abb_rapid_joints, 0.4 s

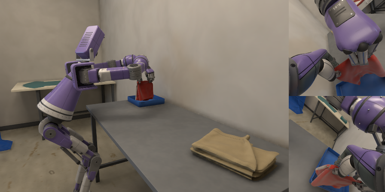R joints 125 32 -78 90 102 -67 -28, 549 -4 1022, 13 -2 -99, 11 99 0, 0, tips 15 35 125, 21 50 126, 2 49 126, -13 49 123. L joints 127 14 -80 50 110 -73 -52, 652 -5 1022, 13 2 -99, -10 100 0, 0, tips 17 -41 123, 22 -56 125, 4 -54 125, -13 -49 122. Torso joints 362. Base. Camera -173 -1498 1273, 45 87 -22, 89 -46 -1
T_ROB_R: MoveAbsJ [124.9,31.5,-78.2,90.1,102.4,-67.3,-27.6], vmax, fine, tool0;
T_ROB_R: g_MoveTo 0.0;
T_ROB_R: Set_thumb [14.9,35.5,125.0];
T_ROB_R: Set_index [21.4,50.3,125.7];
T_ROB_R: Set_middle [1.6,49.3,126.3];
T_ROB_R: Set_ring [-12.9,49.0,122.6];
T_ROB_L: MoveAbsJ [126.5,13.7,-79.5,49.6,109.6,-72.8,-52.2], vmax, fine, tool0;
T_ROB_L: g_MoveTo 0.0;
T_ROB_L: Set_thumb [17.1,-40.8,122.9];
T_ROB_L: Set_index [22.0,-55.6,125.1];
T_ROB_L: Set_middle [4.2,-54.2,125.1];
T_ROB_L: Set_ring [-12.7,-49.2,121.8];
Set_torso [362.0];
Set_base [0.0,0.0,0.0];

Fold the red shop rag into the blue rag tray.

T_ROB_R: MoveAbsJ [124.9,28.8,-78.3,86.2,101.5,-67.2,-28.7], vmax, fine, tool0;
T_ROB_R: Set_thumb [19.0,67.2,111.5];
T_ROB_R: Set_index [18.8,31.1,116.6];
T_ROB_R: Set_middle [4.6,38.6,120.6];
T_ROB_R: Set_ring [-12.4,47.2,121.7];
T_ROB_L: MoveAbsJ [126.6,11.8,-78.9,43.5,109.5,-74.0,-56.0], vmax, fine, tool0;
T_ROB_L: Set_thumb [18.0,-64.6,111.8];
T_ROB_L: Set_index [20.0,-39.3,117.9];
T_ROB_L: Set_middle [4.2,-46.8,121.7];
T_ROB_L: Set_ring [-12.7,-49.9,121.8];
Set_base [-0.1,-0.1,0.0];
